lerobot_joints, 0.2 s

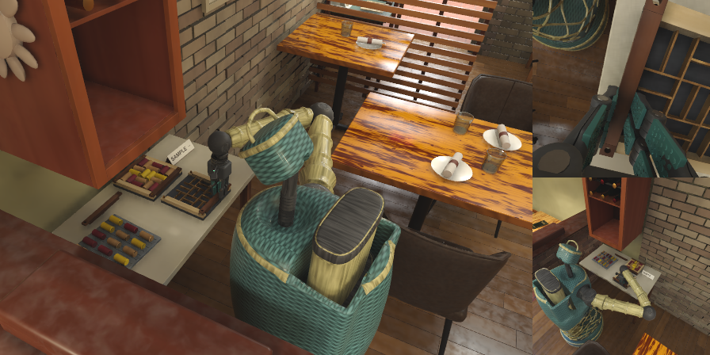R joints 99 68 90 139 -80 -92 -24, 482 -239 55, 0 3 -100, 100 10 1, 19. Torso joints 408. Base. Camera -338 755 1202, 40 -66 -64, -83 -55 5
{"j1.pos": 99.4, "j2.pos": 67.8, "j3.pos": 90.3, "j4.pos": 139.3, "j5.pos": -80.5, "j6.pos": -91.6, "j7.pos": -23.7, "grip.pos": 17, "t1.pos": 407.8, "forward.pos": 0.0, "left.pos": 0.0, "turn_left.pos": 0.0}

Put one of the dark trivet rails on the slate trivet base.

{"j1.pos": 99.0, "j2.pos": 67.9, "j3.pos": 89.9, "j4.pos": 139.1, "j5.pos": -80.7, "j6.pos": -91.4, "j7.pos": -24.1, "grip.pos": 9, "t1.pos": 407.4, "forward.pos": 0.0, "left.pos": 0.0, "turn_left.pos": 0.0}
